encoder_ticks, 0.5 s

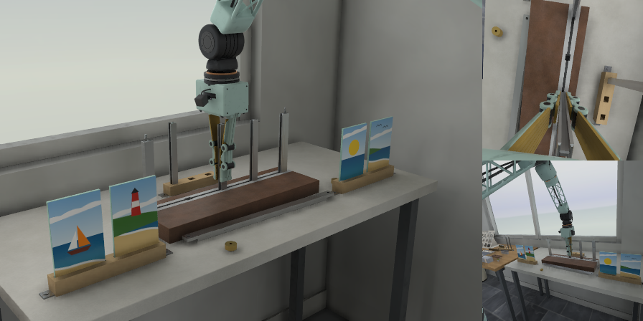R joints -1 55 91 0 35 -89, 887 8 86, 0 0 -100, 100 0 0, 13. Torso joints 219. Base. Camera -198 885 567, 72 -62 -31, -65 -76 1
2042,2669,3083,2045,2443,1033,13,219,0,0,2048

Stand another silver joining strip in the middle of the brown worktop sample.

2042,2671,3088,2045,2430,1033,40,219,0,0,2048
